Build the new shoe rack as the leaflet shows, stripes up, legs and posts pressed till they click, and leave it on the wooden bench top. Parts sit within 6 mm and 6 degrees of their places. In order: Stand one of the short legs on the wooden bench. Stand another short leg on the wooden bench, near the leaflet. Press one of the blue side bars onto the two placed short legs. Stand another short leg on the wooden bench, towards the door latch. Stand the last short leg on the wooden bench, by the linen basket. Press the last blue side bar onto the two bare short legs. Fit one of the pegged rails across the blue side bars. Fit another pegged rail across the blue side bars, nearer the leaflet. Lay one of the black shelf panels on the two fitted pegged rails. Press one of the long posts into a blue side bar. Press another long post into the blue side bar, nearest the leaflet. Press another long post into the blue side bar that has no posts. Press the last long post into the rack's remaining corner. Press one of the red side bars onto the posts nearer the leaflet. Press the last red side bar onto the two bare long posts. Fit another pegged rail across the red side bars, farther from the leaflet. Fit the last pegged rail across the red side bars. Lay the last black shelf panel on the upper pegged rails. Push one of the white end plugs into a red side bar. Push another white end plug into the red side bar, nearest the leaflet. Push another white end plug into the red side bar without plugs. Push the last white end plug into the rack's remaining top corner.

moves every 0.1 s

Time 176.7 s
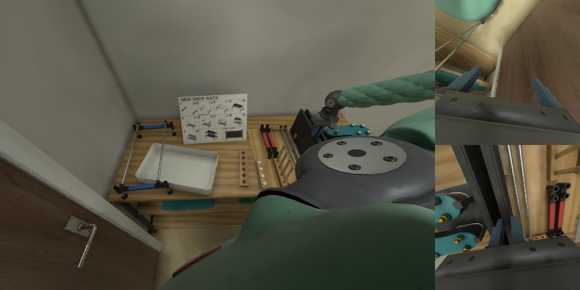C550 R632666407500600500400500496015e669529318 L424743205474587542410495456110e446622080 E462550

R499462499e505491481
R499451499e505488478
R499445499e505485475
R499443500e504486476
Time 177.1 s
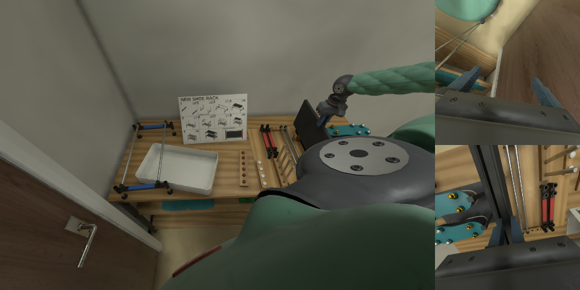C550 R631646407500600500400500496015e671524308 L424743205474587542410495456110e446622080 E462550

R499444500e503488478
R496447500500500501500e502490481
R486452500500500503500e502493484
R473461499500500505500e501499492
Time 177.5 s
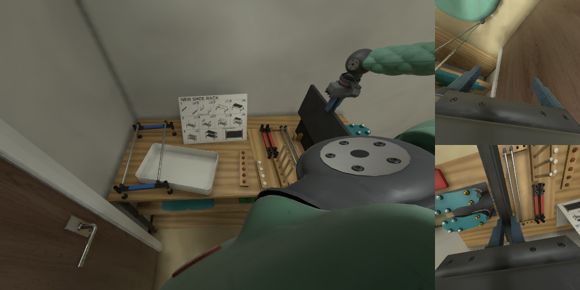C550 R629623407498600500400498496015e672519300 L424743206474587542410495456110e446622080 E462550

R459470499499499507500e501504500
R449479498499499510500e501509505
R443488498499500511500e501512509
R441493498500500512500e500515513
